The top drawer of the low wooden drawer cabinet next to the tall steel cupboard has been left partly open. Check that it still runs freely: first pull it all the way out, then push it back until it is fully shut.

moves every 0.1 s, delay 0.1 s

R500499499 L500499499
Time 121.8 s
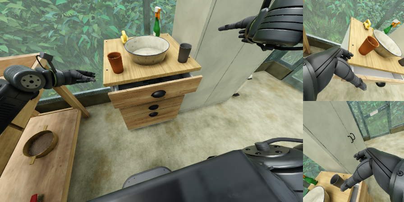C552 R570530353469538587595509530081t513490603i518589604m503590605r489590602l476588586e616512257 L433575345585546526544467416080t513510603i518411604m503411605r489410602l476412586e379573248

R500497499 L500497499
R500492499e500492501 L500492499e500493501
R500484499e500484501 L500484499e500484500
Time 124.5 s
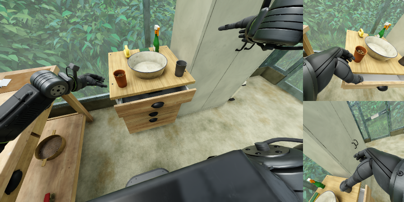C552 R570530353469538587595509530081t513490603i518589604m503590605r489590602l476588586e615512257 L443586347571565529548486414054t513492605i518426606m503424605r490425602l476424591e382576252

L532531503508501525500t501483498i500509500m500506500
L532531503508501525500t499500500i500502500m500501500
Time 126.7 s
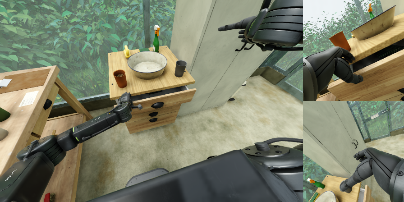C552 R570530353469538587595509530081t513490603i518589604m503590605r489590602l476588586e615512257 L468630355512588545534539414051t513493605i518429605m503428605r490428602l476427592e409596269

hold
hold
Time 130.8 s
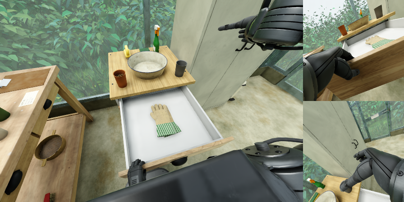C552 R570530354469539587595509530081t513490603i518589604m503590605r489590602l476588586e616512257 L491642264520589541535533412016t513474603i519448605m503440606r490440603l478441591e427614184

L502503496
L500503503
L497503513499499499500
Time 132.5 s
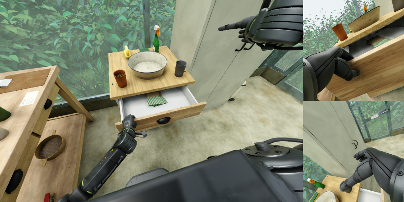C552 R570530354469538587595509530081t513490603i518589604m503590605r489590602l476588586e615512258 L474642327515589543534536413016t513476603i518450605m504443606r490442602l477443591e427624229

L481502567
L483501560502498502500
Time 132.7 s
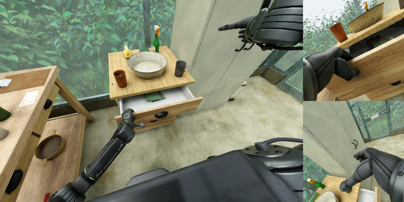C552 R570530354469538587595509530081t513490603i518589604m503590605r489590602l476588586e615512258 L471642338514589544534537414016t513476603i518450605m504443606r490442602l477443591e427623237

L486501548502498502500t505468485i498517492m500516493r500506498l501503500
L490501536
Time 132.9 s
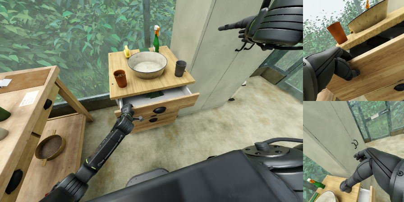C552 R570530354469538587595509530081t513490603i518589604m503590605r489590602l476588586e615512258 L469642347514589544534538414016t513476603i518450605m504443606r490442602l477442591e427621244

L493501522
hold
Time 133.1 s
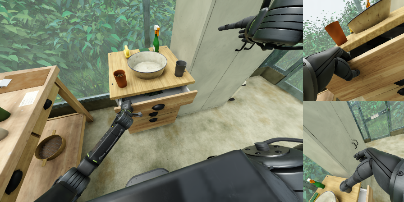C552 R570530354469538587595509530081t513490603i518589604m503590605r489590602l476588586e615512258 L467642352513589545534538414016t513476603i515450605m503443606r489442602l477443591e428620248

hold
hold
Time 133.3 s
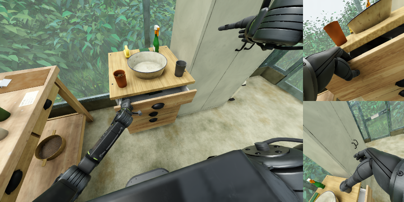C552 R570530354469538587595509530081t513490603i518589604m503590605r489590602l476588586e615512258 L467642354513589545533538414016t513476603i514450605m503443606r489442602l477443591e428619250

hold
L499490501502498501500t504475491i502513495m501513495r500505499l500502500
L499479499503498502500t501491498i501504499m500504499r500502500l500501500
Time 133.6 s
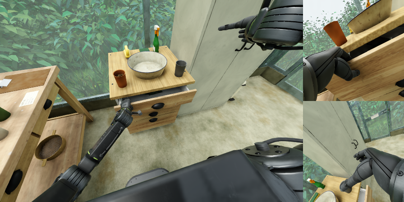C552 R570530354469538587595509530081t513490603i518589604m503590605r489590602l476588586e615512258 L467642354513589545533538414016t513476603i514450605m503443606r489442602l477443591e428619250

L502470489506497504500t500501500i500499500m500499500r500499500l500499500
L506468476508497505500i499499500m500493502r500495501l500498500e499505486
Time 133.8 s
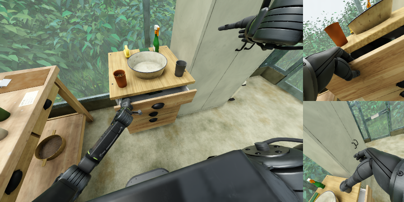C552 R570530354469539587595509530081t513490603i518589604m503590605r489590602l476588586e615512257 L467638353511588546534540415017t512478604i515449605m503447605r489444602l477443592e428619249

L511484461511497507500t500501500i499499500m500493501r500495500l500497500e502510471
L513506453512496509500t500503500i499500499m500496500r500497500l500497500e505513460
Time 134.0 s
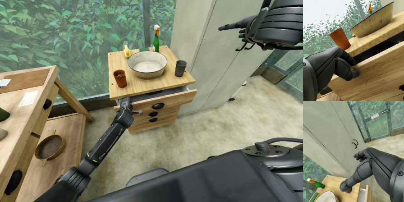C552 R570530353469539587595509530081t513490603i518589604m503590605r489590602l476588586e615512257 L468634348507586551534546418020t512477603i514448605m503441607r489440603l477441591e428620246

L511531461513496510500t500507500i501491500m500495499r500494500l500493500e510513460
L507550477513496510500t500506501i502490500r500496500l500495500e514511470
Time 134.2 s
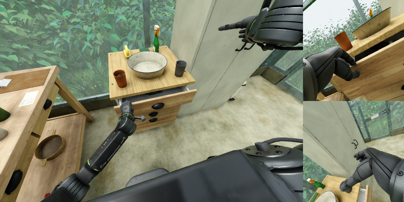C552 R570530353469538587595509530081t513490603i518589604m503590605r489590602l476588586e615512257 L469635343503583555533551421023t512479603i514447605m503439607r489438603l477439592e428622243

L502559494512498510500i503492500r500499500
L499558507511499509500
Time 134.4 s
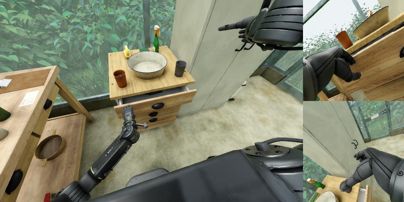C552 R570530354469538587595509530081t513490603i518589604m503590605r489590602l476588586e615512258 L470643341497579561532558425032t512483604i515439605m503437606r489435603l477435592e430624238

L495543520508500506500
L492527530505500504500i501500500
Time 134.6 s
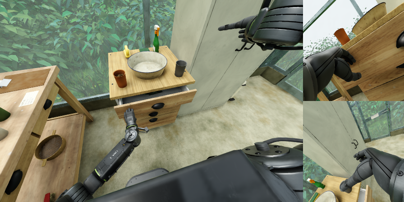C552 R570530354469538587595509530081t513490603i518589604m503590605r489590602l476588586e615512257 L470654343493575566529565430035t512484604i517437605m503436606r489436603l477435592e434625237

L489512537
L487505542
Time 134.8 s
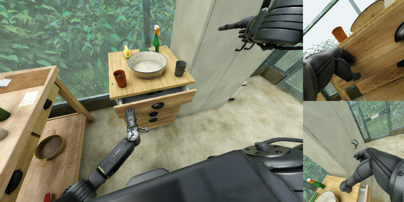C552 R570530354469538587595509530081t513490603i518589604m503590605r489590602l476588586e615512258 L469656347492573568528567431032t512484604i517437605m503440605r489436603l477435592e435624239

L486502545
L486500544m500495501
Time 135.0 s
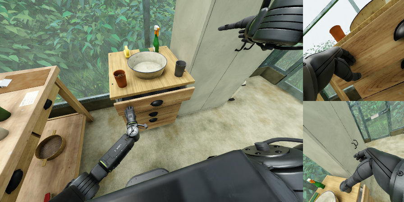C552 R570530354469538587595509530081t513490603i518589604m503590605r489590602l476588586e615512258 L466657355491573568528567432033t512484604i517437605m503440605r489436603l477435592e437622247

L487499541
L488498537m500495501
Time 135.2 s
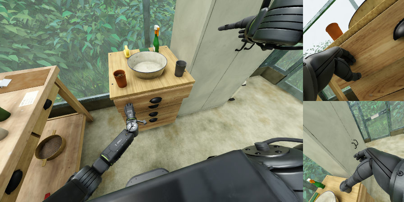C552 R570530354469538587595509530081t513490603i518589604m503590605r489590602l476588586e615512257 L465657361491573568528567431033t512484604i517437605m503439605r489436603l477435592e439620252

L490498530m500495501
L492498523m500494501
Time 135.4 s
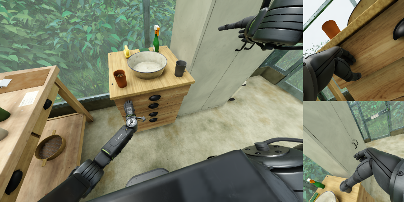C552 R570530354469538587595509530081t513490603i518589604m503590605r489590602l476588586e615512257 L463657365491573568528567431033t512484604i517437605m503439605r489436603l477435592e439619254

L494498518
L495499514m500497500
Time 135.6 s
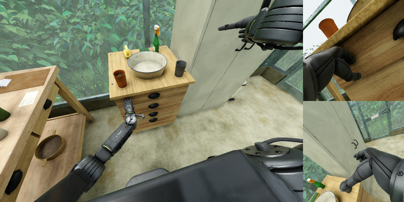C552 R570530353469538587595509530081t513490603i518589604m503590605r489590602l476588586e615512257 L462657369491573568528567431035t512484604i517437605m503435606r489436603l477435592e440618258

L497498509m500502499
hold
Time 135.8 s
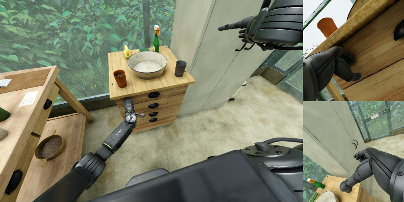C552 R570530353469538587595509530081t513490603i518589604m503590605r489590602l476588586e615512258 L462657371491573568528567431033t512484604i517437605m503439605r489436603l477435592e441616261

hold
L498502504m500493502
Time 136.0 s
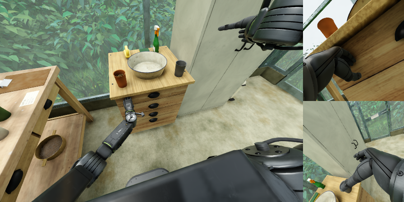C552 R570530354469538587595509530081t513490603i518589604m503590605r489590602l476588586e615512258 L462656372491573568528568432031t512484604i517438605m503442603r489436603l477435592e441616262

Li500499501m500492503
Lm500491503
L498502502t500503500i500496501m500487503r500498500l500497500
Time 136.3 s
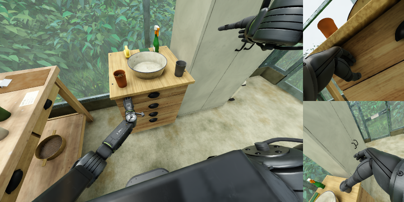C552 R570530354469538587595509530081t513490603i518589604m503590605r489590602l476588586e615512258 L462656372491572568528568432031t512484604i517438605m503442604r489436603l477435592e441616262

L500502495t500508500i500489500m501480502r500492500l500492500
L503501486t500513500i501482499m501476501r500487500l500490500e492506488
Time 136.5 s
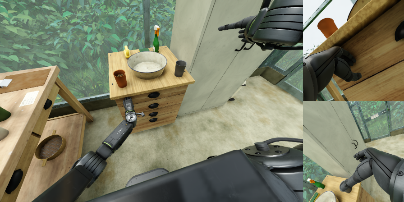C552 R570530354469538587595509530081t513490603i518589604m503590605r489590602l476588586e615512258 L462656372491572568528568432034t512486604i517437606m503440605r489435603l477433592e441616262

L507499472t501517500i501476498m501468499r500484500l500488498
L510495459499500499500t501518499i501471494m501464494r500483499l500488496
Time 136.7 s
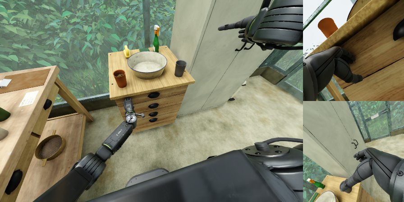C552 R570530354469538587595509530081t513490603i518589604m503590605r489590602l476588586e615512257 L462657369491573568528567431054t512494605i518427606m504428606r489426603l477425592e441617260

L511491448498501498500t500514499i500479494m501468492r500489499l500491496
L509485443496501496500i499497500m499494499r500493499l500493497
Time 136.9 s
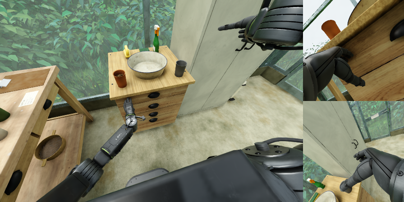C552 R570530353469539587595509530081t513490603i518589604m503590605r489590602l476588586e615512257 L464656363491573567528567431080t513506604i518407602m504403603r489415602l477418589e439619255

L504477442493502494500i499506503m499510503r500496500l499495497e475512453
L500471444491502493500t500501500m499515505e471506457
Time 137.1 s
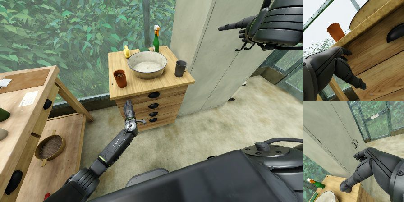C552 R570530353468538587595509530081t513490603i518589604m503590605r489590602l476588586e615512257 L466653352494576565530564429080t512510603i518407603m504401603r489411602l477414587e434623244

L497467448489503492500
L497467452489503492500
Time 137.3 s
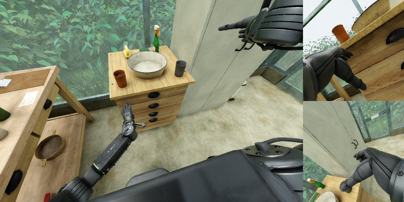C552 R570530353468538587595509530081t513490603i518589604m503590605r489590602l476588586e615512257 L465648344498579561531559425080t512511603i517410604m504409605r489410602l477414587e429623238

L497472460490503493500
L497478469492502494500
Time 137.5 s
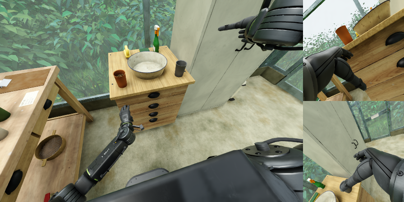C552 R570530353468538587595509530081t513490603i518589604m503590605r489590602l476588586e615512257 L465645339501582558532554422080t512510603i517410604m503410605r489410602l477414587e427623235

L498486480
hold
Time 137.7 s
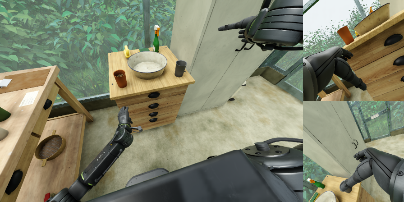C552 R570530354468538587595509530081t513490603i518589604m503590605r489590602l476588586e615512257 L465641334505584554533549420080t512510603i517410604m503410605r489410602l477414587e423623231

hold
hold
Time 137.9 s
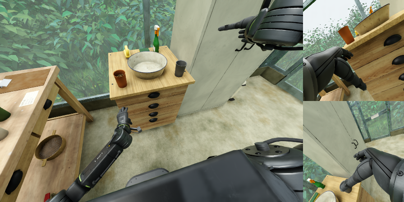C552 R570530354469538587595509530081t513490603i518589604m503590605r489590602l476588586e615512257 L465641333505585553533548419080t512510603i517410604m503410605r489410602l477414587e423623231

hold
hold
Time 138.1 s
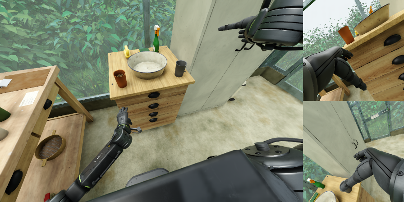C552 R570530354469538587595509530081t513490603i518589604m503590605r489590602l476588586e615512257 L465641332505585553533548419080t512510603i517410604m503410605r489410602l477414587e423623231

hold
hold
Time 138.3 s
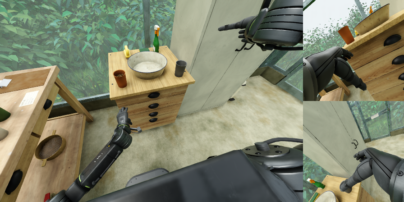C552 R570530354469538587595509530081t513490603i518589604m503590605r489590602l476588586e615512257 L465640332505585553533548419080t512510603i517410604m503410605r489410602l477414587e423623231

hold
hold
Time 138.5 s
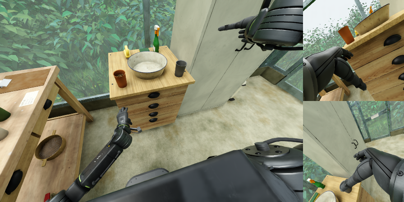C552 R570530354469538587595509530081t513490603i518589604m503590605r489590602l476588586e615512257 L465640332505585553533548419080t512510603i517410604m503410605r489410602l477414587e423623231

hold
hold
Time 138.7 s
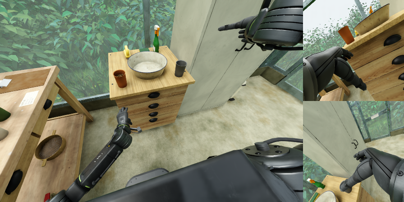C552 R570530354469538587595509530081t513490603i518589604m503590605r489590602l476588586e615512257 L465640332505585553533548419080t512510603i517410604m503410605r489410602l477414587e423623231

done
